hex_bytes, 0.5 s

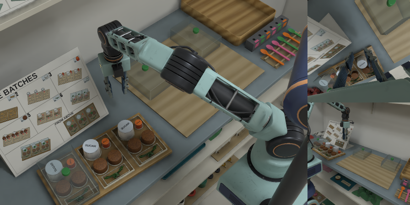R -133 1088 914, -1 100 3, 93 0 36, 41. Base. Camera 1251, 0 79 62, 100 0 0

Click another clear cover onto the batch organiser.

BD3C598717F77CE7DFB48800800800
